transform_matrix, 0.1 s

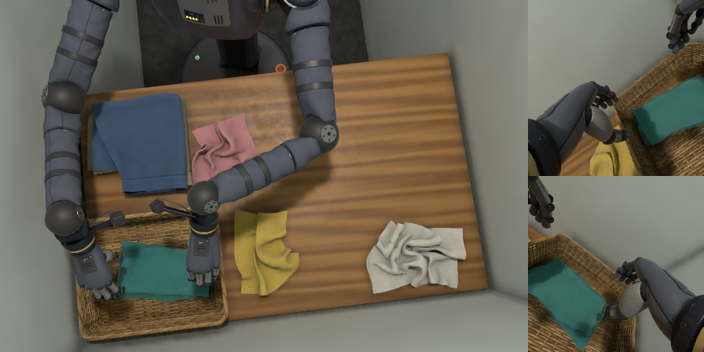R 782 -128 202, 21 12 -97, 91 34 24, 60, tips 15 9 125, 21 84 125, 4 84 125, -13 85 122, -27 83 111. L 725 66 202, 28 -4 -96, -96 -8 -28, 59, tips 15 -10 124, 21 -84 126, 4 -84 125, -13 -84 122, -28 -87 109. Base. Camera 582 208 1169, -9 -1 -100, -14 99 0
right matrix: -0.364 0.907 0.214 0.782 0.931 0.345 0.122 -0.128 0.037 0.243 -0.969 0.202; gripper: 0.060; thumb: 0.015 0.009 0.125; index: 0.021 0.084 0.125; middle: 0.004 0.084 0.125; ring: -0.013 0.085 0.122; little: -0.027 0.083 0.111
left matrix: 0.067 -0.957 0.282 0.725 -0.996 -0.082 -0.043 0.066 0.065 -0.278 -0.958 0.202; gripper: 0.059; thumb: 0.015 -0.010 0.124; index: 0.021 -0.084 0.126; middle: 0.004 -0.084 0.125; ring: -0.013 -0.084 0.122; little: -0.028 -0.087 0.109
base: 0.000 0.000 0.000

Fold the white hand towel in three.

right matrix: -0.364 0.906 0.213 0.782 0.931 0.346 0.120 -0.125 0.035 0.242 -0.970 0.201; middle: 0.004 0.083 0.126; little: -0.027 0.087 0.109
left matrix: 0.067 -0.957 0.282 0.725 -0.996 -0.083 -0.045 0.068 0.066 -0.277 -0.958 0.201; index: 0.021 -0.083 0.126
base: 0.000 0.000 0.063
